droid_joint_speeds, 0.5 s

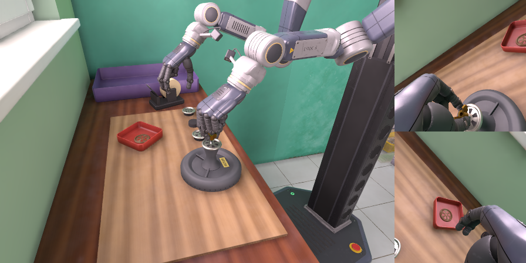R joints 14 18 -2 95 8 -76 -11, 530 -271 160, 0 0 -100, 100 0 0, 57, tips 15 10 124, 24 83 125, 6 83 125, -10 40 66, -22 40 60. L joints -68 45 71 74 -40 -55 -4, 555 -21 126, 0 -1 -100, -99 10 0, 0, tips 15 -37 124, 16 -58 125, 7 -45 63, -10 -43 56, -22 -42 51. Torso joints 703. Base. Camera 841 435 477, -40 -74 -54, -88 48 -1

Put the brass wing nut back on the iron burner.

[0.00, 0.00, 0.00, 0.00, 0.00, 0.00, 0.00, 0.40, 0.000, 0.000, 0.000, 0.000, 0.000, 0.000, 0.000, 0.000, 0.000, 0.000, 0.000, 0.000, 0.000, 0.000, 0.000, 0.00, -0.02, 0.00, -0.03, 0.01, 0.03, 0.01, 1.00, 0.000, 0.000, 0.000, 0.000, 0.000, 0.000, 0.000, 0.000, 0.000, 0.000, 0.000, 0.000, 0.000, 0.000, 0.000, 0.000, 0.000, 0.000, 0.000]
